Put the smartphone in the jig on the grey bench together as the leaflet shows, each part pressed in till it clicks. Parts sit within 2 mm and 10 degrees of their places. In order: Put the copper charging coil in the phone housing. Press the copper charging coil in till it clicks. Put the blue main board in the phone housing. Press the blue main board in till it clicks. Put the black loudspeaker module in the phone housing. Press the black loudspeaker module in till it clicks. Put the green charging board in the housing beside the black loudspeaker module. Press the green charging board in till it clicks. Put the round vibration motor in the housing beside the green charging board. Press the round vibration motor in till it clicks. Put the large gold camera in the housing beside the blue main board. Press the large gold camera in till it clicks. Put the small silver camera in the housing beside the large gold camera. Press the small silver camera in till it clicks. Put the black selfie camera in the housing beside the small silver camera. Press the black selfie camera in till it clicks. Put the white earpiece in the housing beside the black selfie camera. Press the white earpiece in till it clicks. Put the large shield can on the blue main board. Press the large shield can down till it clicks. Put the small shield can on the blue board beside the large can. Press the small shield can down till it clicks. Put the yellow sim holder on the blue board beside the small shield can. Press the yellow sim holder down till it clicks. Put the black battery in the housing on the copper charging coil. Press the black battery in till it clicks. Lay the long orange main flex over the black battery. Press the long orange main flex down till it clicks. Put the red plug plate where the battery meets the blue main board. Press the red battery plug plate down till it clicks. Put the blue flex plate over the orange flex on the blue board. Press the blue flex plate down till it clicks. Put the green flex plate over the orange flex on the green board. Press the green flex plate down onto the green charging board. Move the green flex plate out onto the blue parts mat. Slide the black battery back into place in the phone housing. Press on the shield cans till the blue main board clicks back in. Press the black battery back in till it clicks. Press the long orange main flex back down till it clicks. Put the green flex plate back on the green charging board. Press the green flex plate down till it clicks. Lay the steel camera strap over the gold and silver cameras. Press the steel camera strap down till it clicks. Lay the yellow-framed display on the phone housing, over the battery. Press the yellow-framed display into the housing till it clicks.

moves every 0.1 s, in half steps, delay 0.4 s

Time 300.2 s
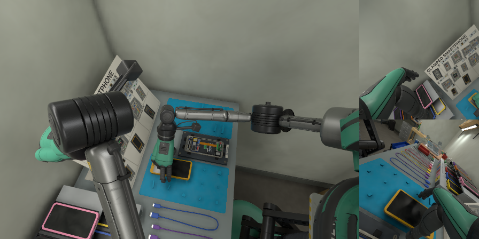C557 R491688314505600497479499402093t515493624i523599625m506602625r491540566l479540559e574641338 L457595288501600499593499464096t515512623i521394624m504394625r487393622l472396602e505595215

R500502500501500499500t500506501i500496500m500495500r500500498l500500498
Rt500512502i499493501m500492501r500500497
R500500500t500512502i500494501l501500497
R501494501t500509500m500492500r500500497
R501488501t500507500i500498500m500494500r500500497l501501498
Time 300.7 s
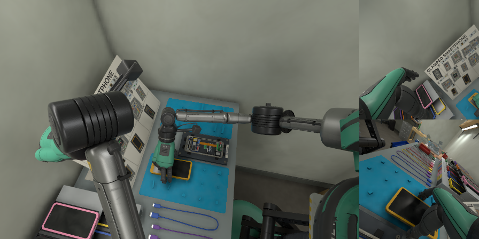C557 R491690314504600497479498402087t515496625i524597626m506600625r490540566l479540559e574642337 L457595288501600499593499464096t515512623i521394624m504394625r487393622l472396602e505595215

R500480500i500496500m500497500l500500498
R503472500t500505500i499493500m500496500r500500497l500500498
R519468510t501506500l500500498
R538472522501500501500r500501497l500501498
